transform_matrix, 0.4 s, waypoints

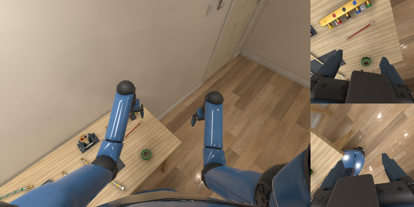R 475 -323 160, 0 0 -100, 0 -100 0, 94. L 530 62 221, 0 0 -100, 0 -100 0, 94. Base. Head -7 55. Camera 105 -13 926, 57 -7 -82, -12 -99 0
right matrix: 1.000 0.000 -0.003 0.475 0.000 -1.000 0.004 -0.323 -0.003 -0.004 -1.000 0.160; gripper: 0.094
left matrix: 1.000 0.000 -0.003 0.530 0.000 -1.000 0.004 0.062 -0.003 -0.004 -1.000 0.221; gripper: 0.094
base: 0.000 0.000 0.000
head: -0.120 0.956

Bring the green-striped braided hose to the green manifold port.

right matrix: 1.000 0.000 0.000 0.474 0.000 -1.000 0.000 -0.321 0.000 0.000 -1.000 0.161
left matrix: 1.000 0.000 0.000 0.528 0.000 -1.000 0.000 0.065 0.000 0.000 -1.000 0.221
base: 0.012 -0.012 -0.045
